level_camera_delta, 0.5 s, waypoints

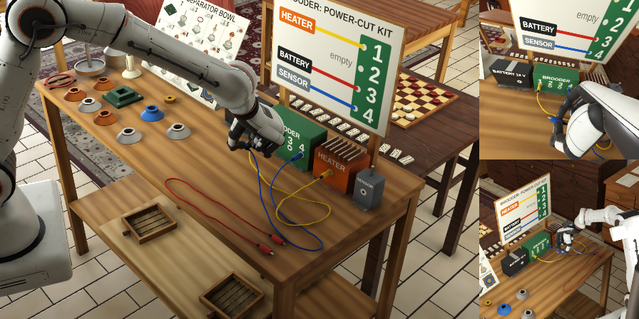R 17 841 1201, -32 92 22, 88 21 42, 0, tips 25 52 154, 27 78 156, 9 64 89, -14 61 80, -31 59 72. Base. Camera 951, 0 59 81, 100 0 0

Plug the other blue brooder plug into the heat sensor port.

R572501478489538499501t503522488i503479487m500499501r500500500l501500500 B500500500
